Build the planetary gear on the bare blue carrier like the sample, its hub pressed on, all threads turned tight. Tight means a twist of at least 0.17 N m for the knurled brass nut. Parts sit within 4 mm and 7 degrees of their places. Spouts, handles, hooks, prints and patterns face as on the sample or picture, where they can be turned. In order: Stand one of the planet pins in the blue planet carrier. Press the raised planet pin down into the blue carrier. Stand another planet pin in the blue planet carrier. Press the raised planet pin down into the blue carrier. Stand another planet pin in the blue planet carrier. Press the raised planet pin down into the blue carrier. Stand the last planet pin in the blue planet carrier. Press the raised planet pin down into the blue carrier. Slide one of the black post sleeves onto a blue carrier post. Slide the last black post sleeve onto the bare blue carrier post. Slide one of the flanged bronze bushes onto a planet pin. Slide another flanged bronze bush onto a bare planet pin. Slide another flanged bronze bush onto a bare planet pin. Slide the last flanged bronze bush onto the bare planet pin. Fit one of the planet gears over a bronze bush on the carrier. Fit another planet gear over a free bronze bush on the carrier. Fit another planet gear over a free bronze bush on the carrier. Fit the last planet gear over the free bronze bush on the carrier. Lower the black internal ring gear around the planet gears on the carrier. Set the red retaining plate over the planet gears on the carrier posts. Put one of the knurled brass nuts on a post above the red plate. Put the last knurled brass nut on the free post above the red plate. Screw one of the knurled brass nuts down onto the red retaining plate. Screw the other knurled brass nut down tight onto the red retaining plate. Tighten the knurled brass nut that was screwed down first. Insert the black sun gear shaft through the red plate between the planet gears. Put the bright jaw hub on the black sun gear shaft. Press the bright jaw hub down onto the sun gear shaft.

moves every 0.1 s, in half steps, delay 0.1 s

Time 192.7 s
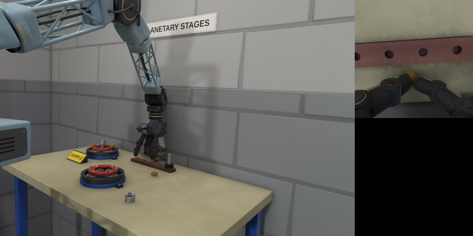C507 R477583546501600501430500571002t500485674i530599675m500509674r470597675e450441459

Ri500507496r500508496
Ri500504498m500499500r500505497
Ri500498501m500499499r500498501
Ri500495503r500494503
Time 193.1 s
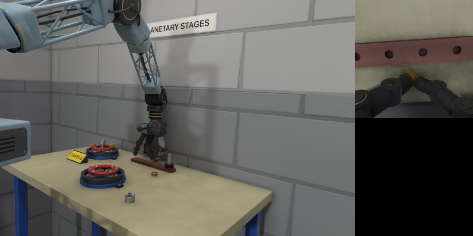C507 R477583546501600501430500571003t500484674i530604672m500511676r470603672e450441459

Rt500499500m500500499
Rt500498500m500501500
Rm500502500
Rt500495500m500505500
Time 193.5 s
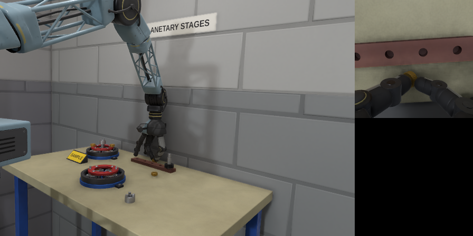C507 R477583546501600501430500571005t500483674i530599675m500511675r470598675e450441459

Rt500489501i500511494m500512502r500511494
Rt500485501i500515491m500516502r500517490
Rt500488501i500514491m500513502r500518489
Rt500493501i500511492m500508502r500515489
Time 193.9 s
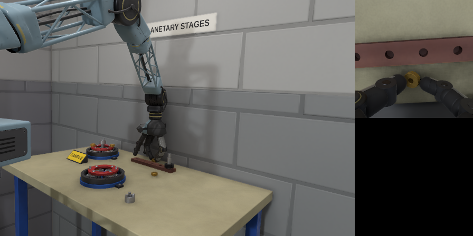C507 R477583546501600501430500571029t500472675i530610669m500524677r470610668e450441459

Ri500510492m500504501r500510492
Ri500509492
R500498500i500507494r500505496
R500494500r500504496
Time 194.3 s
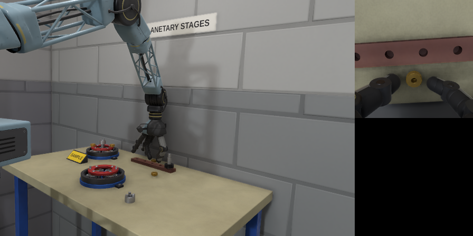C507 R477583546501600501430500571039t500468676i530622660m500530678r470621660e450441459

R499486499
R497478497t500499500
R499472496
R500474497
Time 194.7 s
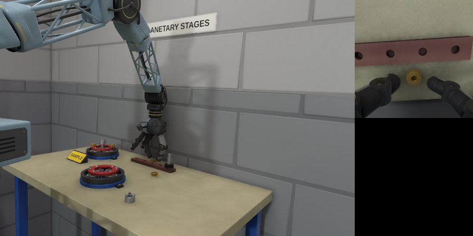C507 R477580546501600501430500571039t500468676i530625657m500530678r470624657e450438458

R499484499
R499496499499500499500
hold
hold
